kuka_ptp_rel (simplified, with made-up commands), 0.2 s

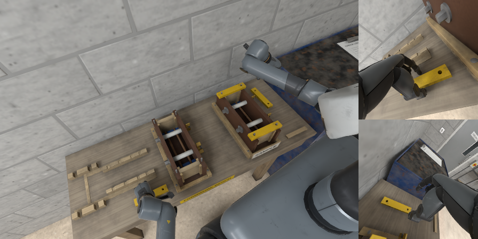R joints 23 50 -21 81 20 -107 114, 541 -530 196, 1 -2 -100, -27 -96 2, 42, tips 17 6 123, 27 86 125, 6 44 75, -13 40 67. L joints -20 34 -29 108 -9 -45 47, 416 252 10, 0 1 -100, -100 -5 0, 26, tips 17 -16 123, 26 -72 125, 6 -44 74, -13 -40 66. Torso joints 825. Base. Camera 99 185 931, 52 -23 -82, -53 -84 -10

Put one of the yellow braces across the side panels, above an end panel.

R: GRIP(41.6)
L: PTP_REL {A1 0.04, A2 -0.05, A3 0.01, A4 -0.30, A5 -0.03, A6 0.24, A7 0.01}
L: GRIP(20.7)
L: SET_thumb({thumb_x 0.1, thumb_y -3.1, thumb_z 0.0})
L: SET_index({index_x -0.2, index_y 2.4, index_z 0.0})
